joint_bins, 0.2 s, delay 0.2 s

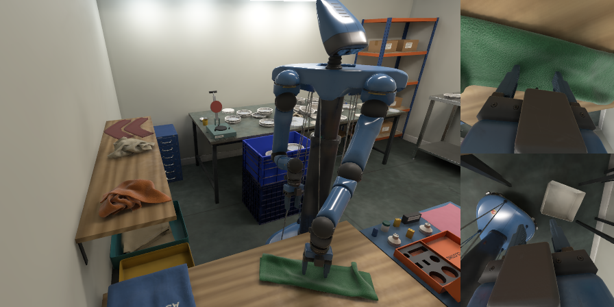R joints -31 -14 128 -3 -103 -20, 344 -71 845, 20 6 -98, 76 -64 11, 51. L joints -10 49 35 0 -84 26, 681 104 823, 0 0 -100, 26 -96 0, 70. Torso joints 662. Base. Camera 1438 129 1676, -80 -41 -44, -45 89 -2

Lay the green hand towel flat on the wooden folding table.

128 128 128 128 128 128 138 128 129 125 128 130 128 189 128 128 128 128
